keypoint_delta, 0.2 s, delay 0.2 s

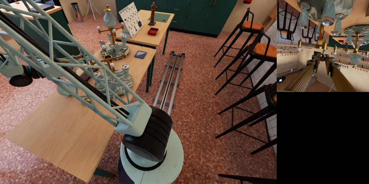R -326 431 624, 79 11 61, -61 0 79, 22. Base. Camera 727, 0 78 62, 100 0 0

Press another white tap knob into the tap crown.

R500509500493502509508502490 B500500500
